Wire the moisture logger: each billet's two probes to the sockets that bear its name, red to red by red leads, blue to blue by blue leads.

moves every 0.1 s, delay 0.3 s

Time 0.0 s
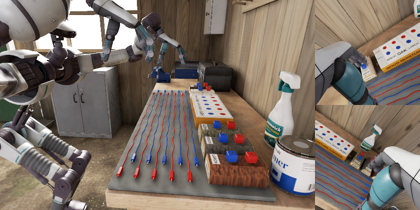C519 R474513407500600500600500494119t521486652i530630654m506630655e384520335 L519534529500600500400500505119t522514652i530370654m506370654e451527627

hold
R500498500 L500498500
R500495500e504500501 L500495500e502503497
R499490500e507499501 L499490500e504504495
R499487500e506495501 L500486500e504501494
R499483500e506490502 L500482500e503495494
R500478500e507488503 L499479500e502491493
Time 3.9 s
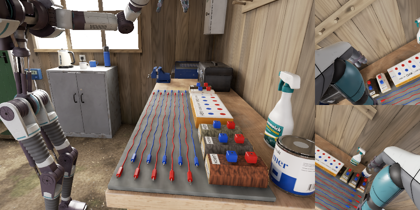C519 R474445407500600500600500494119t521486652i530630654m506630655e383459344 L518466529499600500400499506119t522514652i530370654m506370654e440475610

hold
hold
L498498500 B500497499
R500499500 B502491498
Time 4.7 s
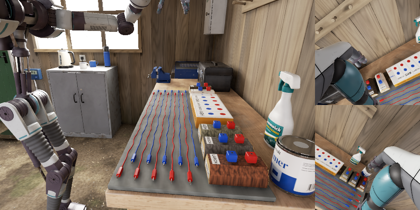C519 R474444403500600499600500494119t521486652i530630654m506630655e383460340 L520466524500600499400500506119t522514652i530370654m506370654e442476605

B505479494
B503486496
hold
hold
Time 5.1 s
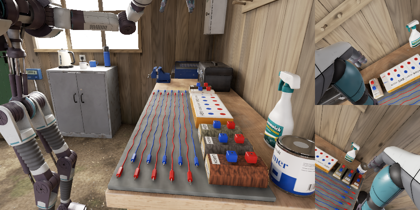C519 R475445387500600500600500492119t521486652i530630654m506630655e382460328 L522466507500600501400500508119t522514652i530370654m506370654e447476591

hold
hold
hold
hold
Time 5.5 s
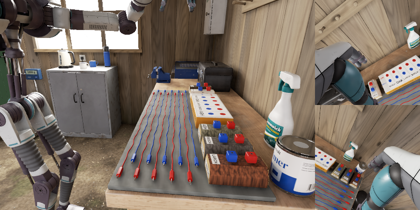C519 R474444388500600499600500492119t521486652i530630654m506630655e382460326 L522465508500600500400500508119t522514652i530370654m506370654e447476590

hold
hold
hold
hold
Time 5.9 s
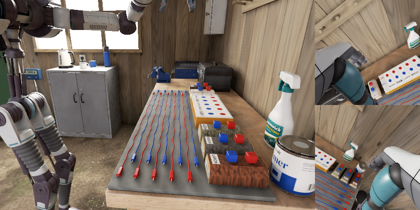C519 R474444386500600500600500491119t521486652i530630654m506630655e382460326 L522465506500600500400500509119t522514652i530370654m506370654e447476590

L500500500
Li498500500m500512500
R500500499 Li495500500m500542491
Li493500499m501568464
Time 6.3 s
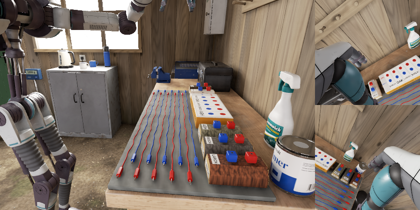C519 R474444387500600499600500492119t521486652i530630654m506630655e382460326 L522465507500600500400500508119t522514652i530370654m506370654e447476590

Li494500499m502561445
Lm502534453
Lm501510472
Lm501502490
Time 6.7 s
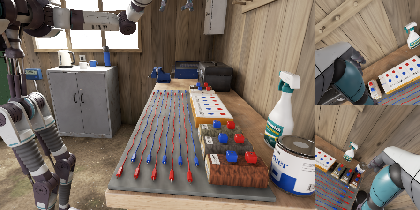C519 R474444387500600500600500492119t521486652i530630654m506630655e382460326 L522465507500600500400500508087t522514652i523371653m507442612e447476590

Lm500500494
hold
Ri499500500m500494500
Ri496500500m500465495
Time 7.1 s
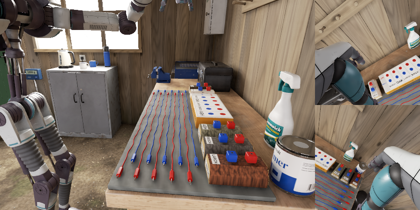C519 R474444387500600500600500492119t521486652i530630654m506630655e382460326 L522465507500600500400500508085t522514652i522371653m508446594e447476590

Ri493500499m501435470
Ri493500499m502436449
Rm503460446
Rm502486466
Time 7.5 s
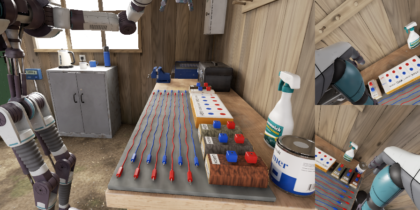C519 R474444387500600500600500492098t521486652i525629653m506580639e382460326 L522465507500600500400500508086t522514652i522371653m508445593e447476590

hold
Rm500499496
hold
Rm500500499
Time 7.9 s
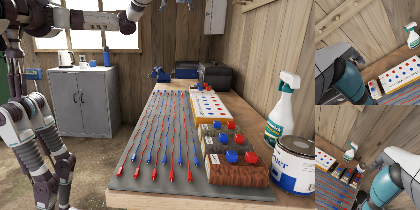C519 R474444387500600500600500492085t521486652i522629653m508554594e382460326 L522465507500600500400500508086t522514652i522371653m508445593e447476590

R500501502501500500500
R501502504503500500500
R501504507505500501500
R501505510507500501500
R502506513509500501500
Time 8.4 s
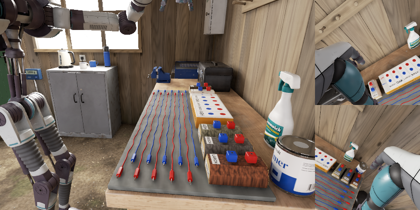C519 R475445388500600502600500492085t521486652i522629653m508555593e382460326 L522465507500600500400500508086t522514652i522371653m508445593e447476590

R502506515511500501500
R501506518513500502500
R500507520515500503500
R500506522517501503500
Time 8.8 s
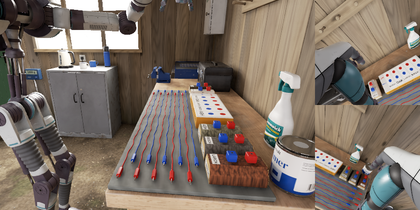C519 R475447395498599517600504492085t521486652i522629653m508555593e382462326 L522465507500600500400500508086t522514652i522371653m508445593e447476590

R500506524519501504500
R499504526521501505500
R498502526522502507500
R497500526524503509500
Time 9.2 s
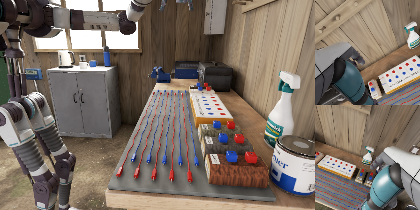C519 R475449406493591541599511493085t521486652i522629653m508555593e382467326 L522465507500600500400500508086t522514652i522371653m508445593e447476590

R496498527526504510500
R496495526528504511500
R496491523530504513500
R496488520531505516500
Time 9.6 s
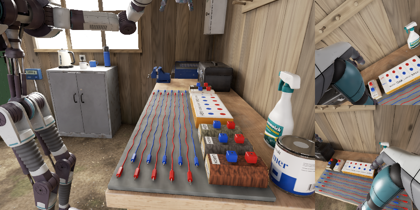C519 R473448419484569571596527495085t521486652i522629653m508555593e382473326 L522465507500600500400500508086t522514652i522371653m508445593e447476590

R497484517531505518500
R498481513532505520500
R500480508534505523500
R502478502535505525500e492522500
